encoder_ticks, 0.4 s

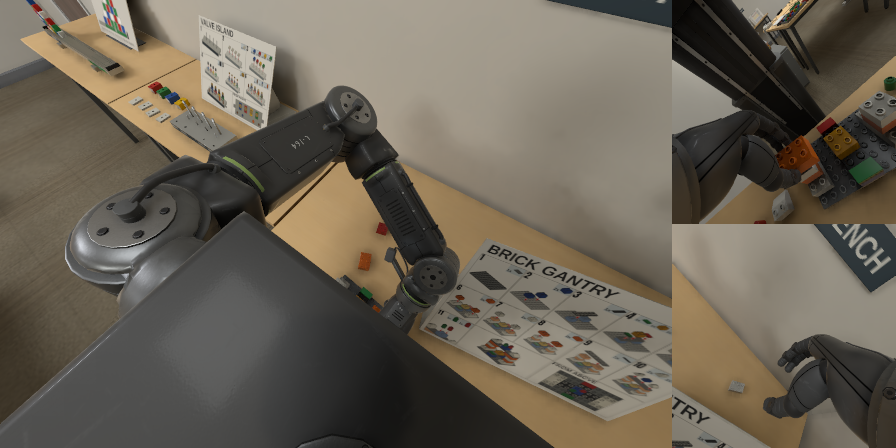R joints 101 75 -89 114 79 -68 32, 511 -311 1126, 0 0 -100, 98 18 0, 44, tips 13 11 104, 20 67 105, 6 67 105, -8 34 55, -18 33 50. L joints 80 9 -117 114 109 -62 -88, 205 -10 872, 0 1 -100, 100 -3 0, 26, tips 11 -17 104, 20 -55 106, 5 -56 105, -9 -36 47, -18 -35 42. Torso joints 769. Base. Camera 105 38 1421, 38 29 -88, 61 -79 0
3199,2898,1037,3342,2944,1278,2407,44,13,11,104,20,67,105,6,67,105,-8,34,55,-18,33,50,2962,2152,718,3344,3284,1343,1051,26,11,-17,104,20,-55,106,5,-56,105,-9,-36,47,-18,-35,42,769,0,0,2048

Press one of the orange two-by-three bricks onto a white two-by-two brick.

3199,2898,1037,3342,2944,1278,2408,44,13,11,104,20,68,105,6,67,105,-8,34,55,-18,33,49,2955,2153,711,3338,3275,1349,1053,12,14,-40,99,18,-43,102,5,-47,102,-9,-36,47,-18,-35,43,769,0,0,2048
